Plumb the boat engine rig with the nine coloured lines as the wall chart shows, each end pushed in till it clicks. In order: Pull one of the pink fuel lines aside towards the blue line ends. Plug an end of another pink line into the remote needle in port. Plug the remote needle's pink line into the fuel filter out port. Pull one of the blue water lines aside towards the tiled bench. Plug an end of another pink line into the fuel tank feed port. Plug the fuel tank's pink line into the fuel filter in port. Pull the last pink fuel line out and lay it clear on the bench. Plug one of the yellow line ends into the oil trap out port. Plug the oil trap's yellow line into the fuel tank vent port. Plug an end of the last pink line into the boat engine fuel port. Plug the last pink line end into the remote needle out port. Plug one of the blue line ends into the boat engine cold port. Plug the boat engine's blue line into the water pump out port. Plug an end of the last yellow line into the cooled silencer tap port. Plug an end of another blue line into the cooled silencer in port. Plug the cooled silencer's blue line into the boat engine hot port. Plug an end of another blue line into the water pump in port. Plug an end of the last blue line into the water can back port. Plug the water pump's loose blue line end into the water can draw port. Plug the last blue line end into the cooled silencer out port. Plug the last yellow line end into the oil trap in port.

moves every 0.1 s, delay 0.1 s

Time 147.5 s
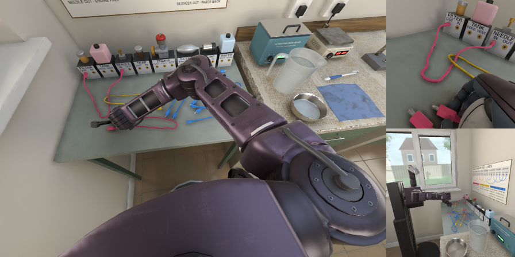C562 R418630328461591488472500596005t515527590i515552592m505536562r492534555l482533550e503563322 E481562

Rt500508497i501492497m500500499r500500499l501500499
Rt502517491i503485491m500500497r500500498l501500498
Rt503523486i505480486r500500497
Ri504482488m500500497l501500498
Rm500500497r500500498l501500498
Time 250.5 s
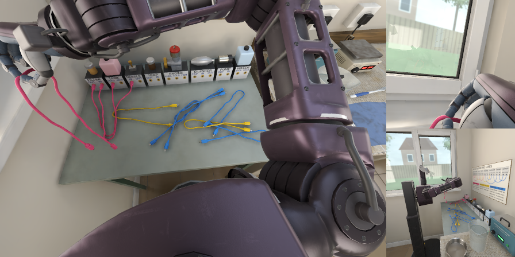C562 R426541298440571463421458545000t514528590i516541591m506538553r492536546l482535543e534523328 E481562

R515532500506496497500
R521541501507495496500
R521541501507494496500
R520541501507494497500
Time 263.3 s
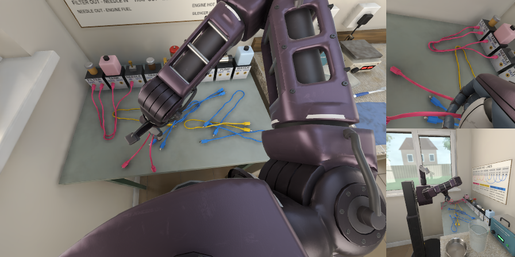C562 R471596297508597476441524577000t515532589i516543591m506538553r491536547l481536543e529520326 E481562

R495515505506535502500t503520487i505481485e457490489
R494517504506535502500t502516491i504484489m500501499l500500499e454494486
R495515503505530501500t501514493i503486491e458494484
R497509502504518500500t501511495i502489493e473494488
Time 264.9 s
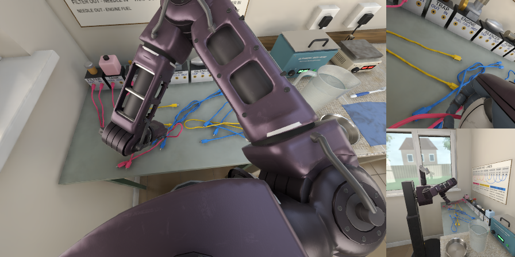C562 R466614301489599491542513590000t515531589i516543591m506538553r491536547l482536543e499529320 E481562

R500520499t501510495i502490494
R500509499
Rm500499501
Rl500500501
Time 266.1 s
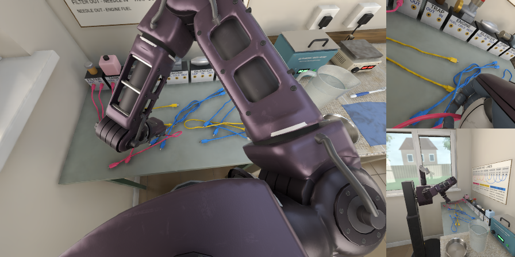C562 R465606302488599490542514590000t515531590i516544591m506537553r491536547l481536543e502520318 E481562

R500476500t502517490i503483488e508477491
Rt502519488i504482486
R499499499500501500500t503521486i505480484
R499500500i505480483
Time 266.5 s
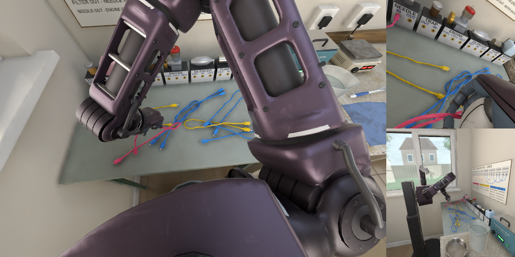C562 R465595302488599490542514590000t515532589i516543591m506537553r491536547l481536543e506510315 E481562

hold
R498501506i505480484e500498499
R494502516e501495497
R491502525e502496498
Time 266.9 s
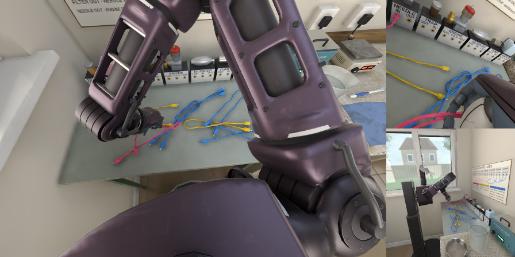C562 R465595304488599490543514589000t515532589i516543591m506537553r491536547l481536543e506509315 E481562

R490503528e501499500
R491508526t502517490i504483488m500501499e499503502
R493516521t501513494i503487492r500501499l500500499e498512506
R497522513t501510496i502490494e498520510
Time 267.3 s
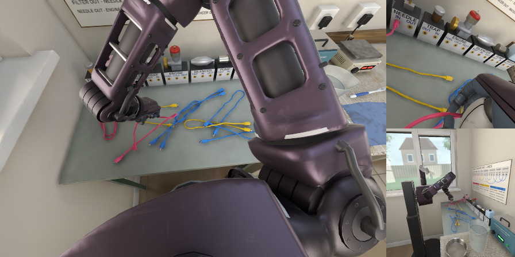C562 R461598314488599490543514589000t515532589i516543591m506538552r491536547l481536543e506511316 E481562

R502526504t501510495e497524511
R505527496501499500500i502489493l501500500e496524510
R507526489501498500500r500500501e495524508
R508523483500497500500m500499501e499523509
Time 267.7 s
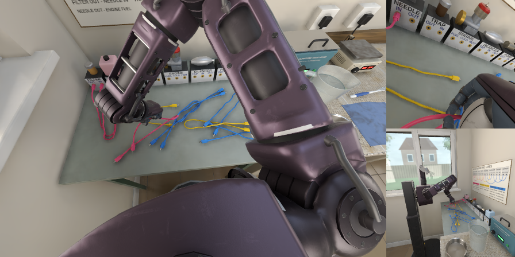C562 R462608316488599490542514590000t515531590i516544592m506538552r492537546l481536542e504521320 E481562

R509520480500497500500e498523507
R510518478500496500500e497521505
R510516477500496500500e497522505
R509514477500496500500l500500501e497520504
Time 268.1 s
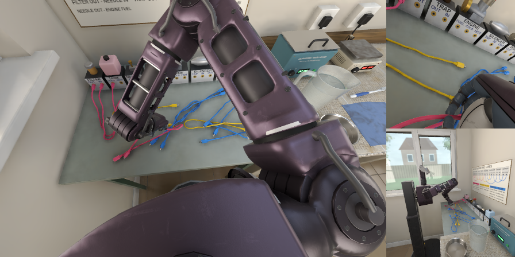C562 R466616308489599490537514592000t515531590i516544592m506537553r492537547l482536542e503529322 E481562

R509513476500496500500e491515499
R507510481500497500500e490507497
R504505489e494503498
hold
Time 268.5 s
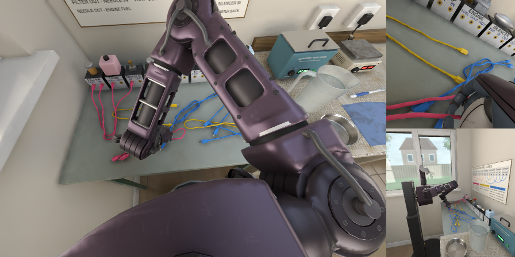C562 R469621301489599489533514593000t515531590i516544592m506537553r492537547l481536543e501533322 E481562

hold
hold
hold
hold
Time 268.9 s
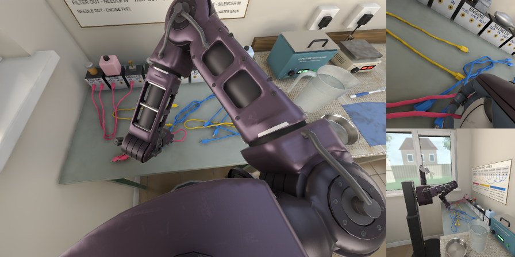C562 R469621300489599489533514593000t515531590i516544592m506537553r492537547l481536543e500534322 E481562

Rt501510496i501491495
Rt501503504i499501507m499498510r500498503l501499500
Rt500484514i498522515m498504531r500494520l503494509
Rt499467513i500540512m498533548r498513547l502498532
Rt498465507i502537504m494553539r496545551l497524546
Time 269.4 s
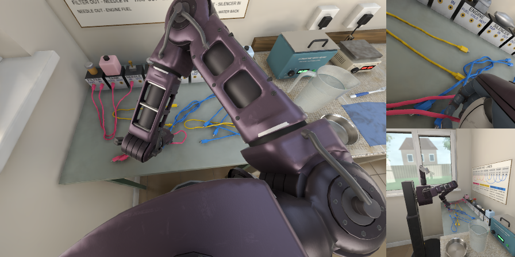C562 R469621300489599489533514593002t514528597i515550601m507535566r492533553l483533545e500534322 E481562

Rt499476500i503522497m497543519r498553532l490554533
Rt499488498i502509497m502520502r500537508l493549511
Rt500494498m503509499l497531494
Rr500509498l501511495
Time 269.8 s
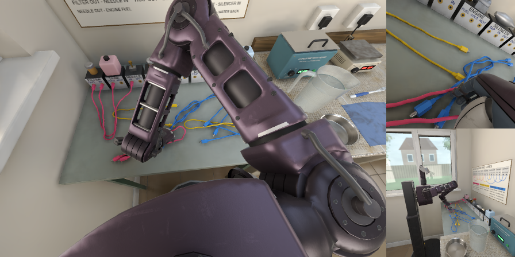C562 R469621300489599489533514593081t513492604i517585605m502585605r489583604l476580590e500534322 E481562

R500496499m501504500l500507496
R499484500
R499472500e507475497
R500466499e508470495
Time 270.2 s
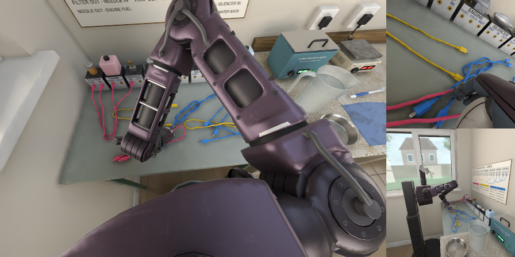C562 R469617300489599489533514593081t513490603i518585605m503590605r489589602l477586587e502529321 E481562

R500469498e509473496
R500481499e506483497
hold
hold
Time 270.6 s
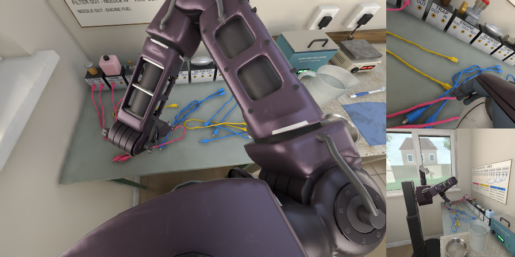C562 R469608300489599489533514593081t513490603i518586605m503590605r489590602l477585587e504522320 E481562

hold
hold
Ri500504499m500494500r500499500
Ri498503499m500472496r500484501l500497502
Ri496502499m501453478r501457490l503470504
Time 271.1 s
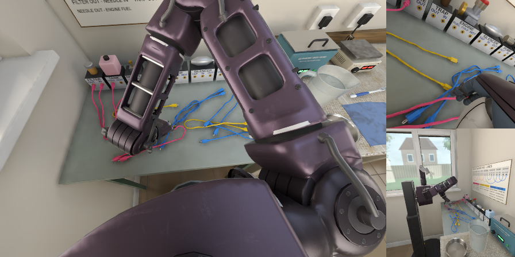C562 R469607300489599489533514593081t513490603i517588604m503579605r489585603l477585587e504521320 E481562

Ri496501499m502458464r502448464l506450487
Rm502478467r502465457l505455464
Rl503480461
Rm500498493l500498478
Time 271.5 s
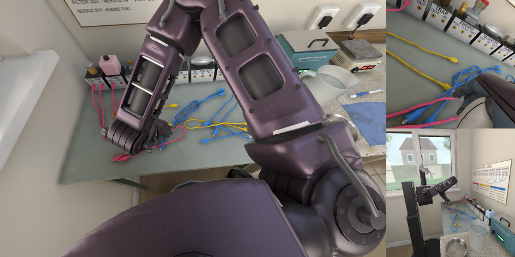C562 R469607300489599489533514593059t513490603i513586605m505537567r491533561l482531558e504521320 E481562

Rm500499495l500501494
Rr500501496l500500498
B507498508
B520495525
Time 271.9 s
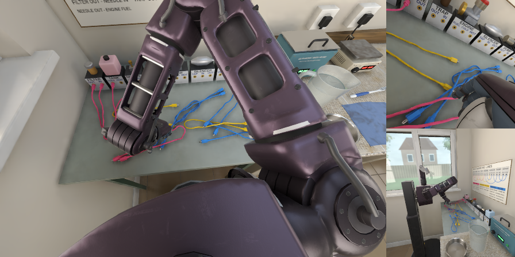C562 R469607301489599489533514593059t513490603i513586605m505536562r492534556l482532551e504521321 E481562

B534491543
B544489554
B545489554
B536491545
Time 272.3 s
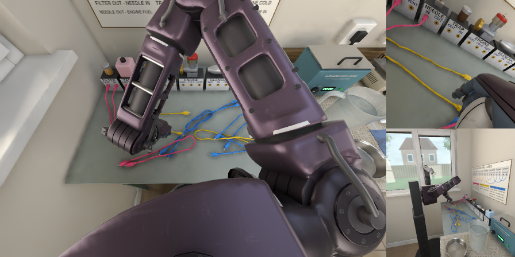C562 R469608300489599489533514593059t513490603i513586605m505536562r492534556l482532551e504521319 E481562

B522494528
hold
hold
hold
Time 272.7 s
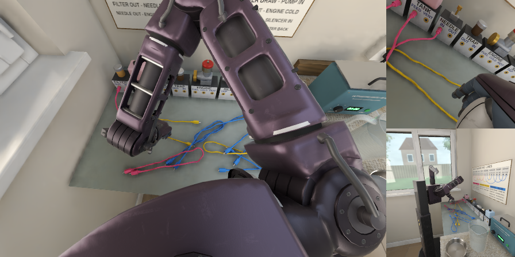C562 R470607299489599489533514593059t513490603i513586605m505536562r492534556l482532551e504521319 E481562

hold
hold
hold
hold
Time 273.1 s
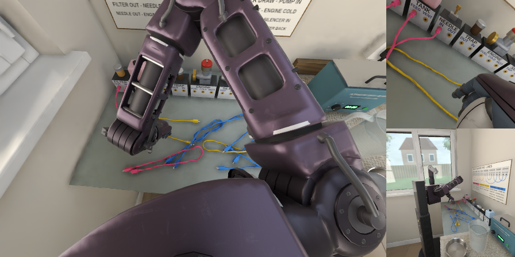C562 R469607300489599489533514593059t513490603i513587605m505536562r492534556l482532551e504521320 E481562

hold
hold
hold
R504502504501513500500t500507501i499493499e498499499
R509504508502527501500t500513497i499488492e497499498
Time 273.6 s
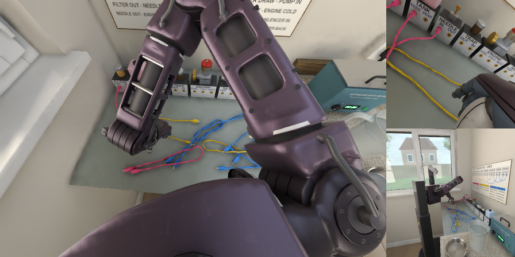C562 R469607300489599489534514593059t513490603i513587605m505536562r492534556l482532551e504521320 E481562

R511505510502534501500t500517489i500487489e497500498
R511504510503535500500t500513488i501490488e498501500
R510504511503535499500t500511491i501490494e499503501
R511504511503535499500t501510496i501489497e501504502
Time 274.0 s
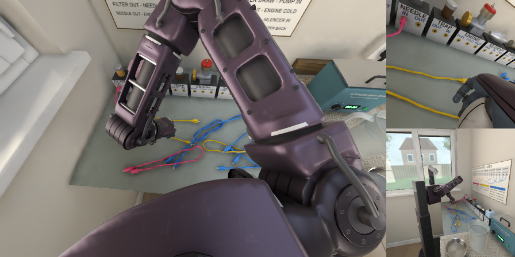C562 R473609304485599497567512573033t513508595i513571594m505536562r492534556l482532551e503521319 E481562

R510504510502534500500t501509498i501490499e503505503
R511503510502534499500t500508500i500496500e504502503
R510502510502534499500t500505499i501496498m500500499r500500499l501501499e503498501
R510501511502534499500t500498500i501495500m500501500r500499500e503496500
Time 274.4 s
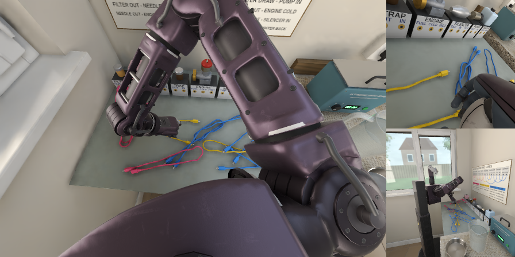C562 R478611309487599507594510533016t514519591i514559592m505536562r492534556l482532551e504523321 E481562

R509500511502534499500t500503500i500498500e509503505
R510500511502534498500t500507498i501490497m500500499r500500499l500500499e514509509
R510501511501534498500t500502500i500499500m500500501r500501500l500499500e514510509
R510501511501534498500t501501500i500500501m500500501e515507508
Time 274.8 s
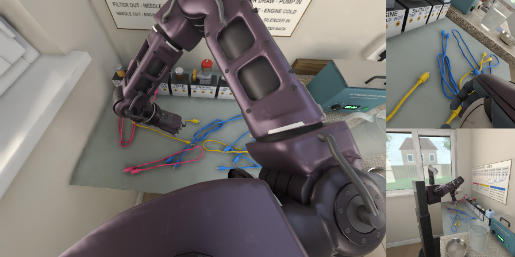C562 R482611315496599515598507481007t514524590i515552590m505537561r492534555l482533549e509524323 E481562

R510501511501534498500t501508497i501493497m500500499r500500499l500500499
R510501511501533497500t501501500i500501501m501500500r500499500l500500501
R509502512501534497500t500499501m500500501l500500501
R509504511500534498500i499505502m500500501r500500501
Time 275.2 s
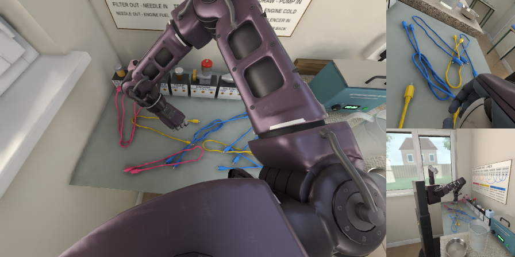C562 R486612319505599516582505443002t515528589i515549589m505537561r492534555l482533549e514527325 E481562

R510507511500534498500
R510509512500534498500
R510510512499534498500
R510511512499534498500
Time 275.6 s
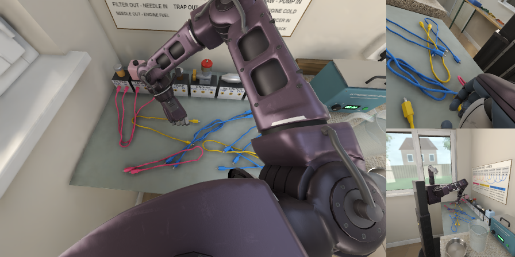C562 R491615324516598510542503409008t515525591i515554592m505537562r492534556l482533550e523533329 E481562

R510511512499534498500
R509509512499532498500e519508503
R506506507499521499500e513506502
hold
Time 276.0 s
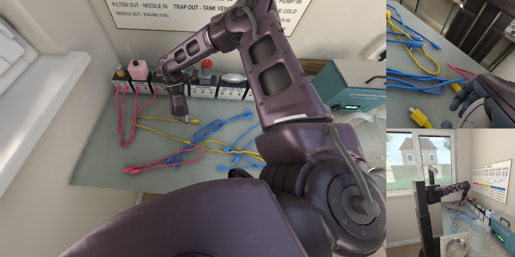C562 R495619329521598500498500400008t515525591i515554592m505537562r492534556l482533550e531537331 E481562

hold
hold
hold
R500499499
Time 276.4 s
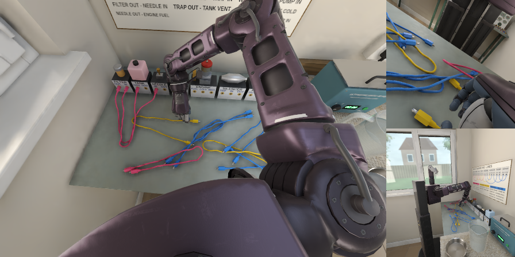C562 R495619329521598499494500400008t515525591i515554592m505537562r492534556l482533550e531537331 E481562

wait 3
R507508498500501500500
R514517498501502500500
R515521499500502500500
R510519499500502500500
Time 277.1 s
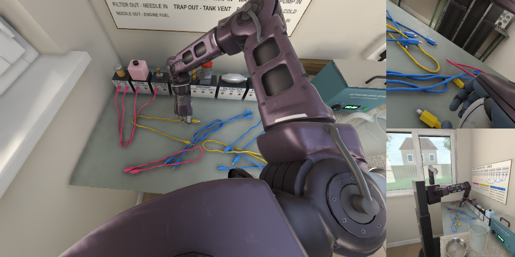C562 R498622329521598499493500400008t515525591i515554592m505537562r492534556l482533550e534539331 E481562

R504516499
R501513499
R499508499
hold
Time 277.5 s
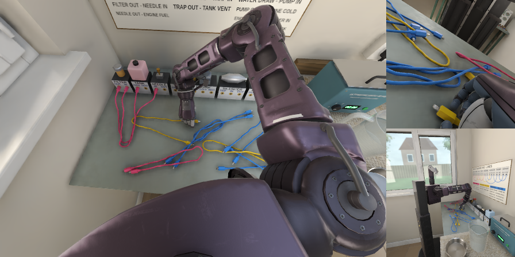C562 R501630329521598498492500400008t515525590i515554591m505537562r492534556l482533550e534544331 E481562

hold
Rt499505501i500496501
hold
Ri501496500
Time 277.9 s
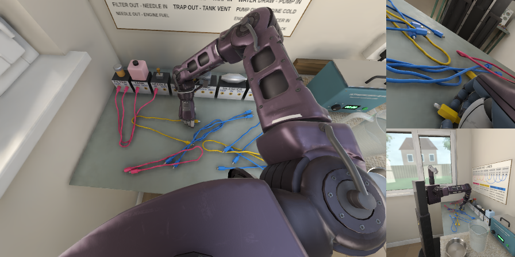C562 R501630329521598498492500400004t515528590i515552592m505536562r492534556l482533550e534544332 E481562

Rt501502498i501496498
Rt501511494i502488493m500500498r500500498l500500498
R500502499t503518489i504482488m500500497l501500498
Rt503519488i504482488r500500497
